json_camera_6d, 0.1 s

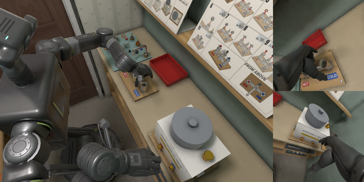R 9 247 556, 2 57 82, 99 -15 8, 96, tips 15 -12 123, 21 106 124, 4 106 125, -13 107 122, -28 104 102. L 44 -58 923, 2 57 82, -83 47 -31, 66, tips 15 8 124, 15 -103 125, 6 -43 75, -10 -40 66, -21 -39 60. Base. Camera 834, -2 -57 -82
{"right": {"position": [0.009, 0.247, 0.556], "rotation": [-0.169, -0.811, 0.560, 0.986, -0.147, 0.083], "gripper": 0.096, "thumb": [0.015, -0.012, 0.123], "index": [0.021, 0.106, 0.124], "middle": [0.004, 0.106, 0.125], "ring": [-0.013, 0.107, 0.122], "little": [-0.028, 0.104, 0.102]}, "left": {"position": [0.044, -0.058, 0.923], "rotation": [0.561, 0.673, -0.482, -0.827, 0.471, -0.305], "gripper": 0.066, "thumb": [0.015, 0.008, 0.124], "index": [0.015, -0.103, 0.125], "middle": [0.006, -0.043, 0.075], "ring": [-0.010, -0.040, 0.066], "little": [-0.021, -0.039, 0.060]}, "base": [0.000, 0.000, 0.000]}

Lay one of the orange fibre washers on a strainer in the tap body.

{"right": {"position": [0.009, 0.247, 0.556], "rotation": [-0.169, -0.811, 0.560, 0.986, -0.147, 0.083], "gripper": 0.096, "thumb": [0.015, -0.012, 0.123], "index": [0.021, 0.106, 0.124], "middle": [0.004, 0.106, 0.125], "ring": [-0.013, 0.107, 0.122], "little": [-0.028, 0.104, 0.102]}, "left": {"position": [0.038, -0.082, 0.915], "rotation": [0.558, 0.676, -0.482, -0.830, 0.468, -0.303], "gripper": 0.048, "thumb": [0.015, -0.006, 0.121], "index": [0.015, -0.090, 0.124], "middle": [0.006, -0.043, 0.075], "ring": [-0.010, -0.040, 0.066], "little": [-0.021, -0.039, 0.060]}, "base": [0.000, 0.000, 0.000]}
